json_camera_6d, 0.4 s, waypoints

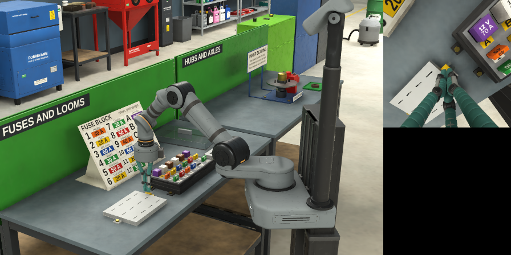R -184 254 2252, 0 94 34, 54 -29 79, 2. Base. Camera 1875, 0 -94 -35
{"arm": {"position": [-0.184, 0.254, 2.252], "rotation": [-0.840, -0.186, 0.509, 0.542, -0.290, 0.789], "gripper": 0.002}, "base": [0.000, 0.000, 0.000]}

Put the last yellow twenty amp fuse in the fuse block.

{"arm": {"position": [-0.184, 0.271, 2.263], "rotation": [-0.826, -0.194, 0.530, 0.564, -0.284, 0.775], "gripper": 0.000}, "base": [0.000, 0.000, 0.000]}
